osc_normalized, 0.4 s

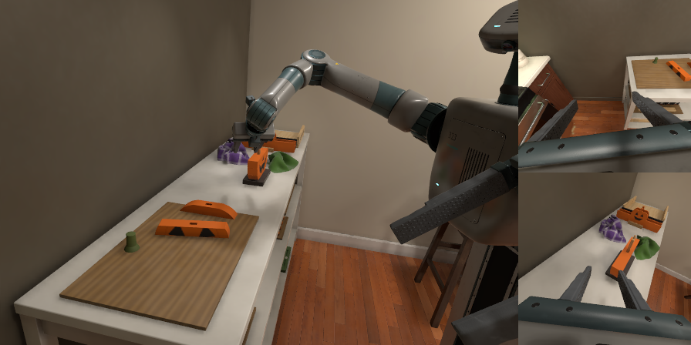R 630 -419 1038, 14 -77 -62, -98 -18 1, 62. L 471 458 1183, 78 -9 -62, -10 -100 2, 128. Base. Camera 649 695 1356, -6 -94 -34, -100 4 6

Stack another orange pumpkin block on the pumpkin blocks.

[0.147, 0.410, 0.040, 0.099, 0.044, 0.446, 0.04, 0.000, 0.000, 0.000, 0.000, 0.000, 0.000, -1.00, 0.000, 0.000, 0.000]
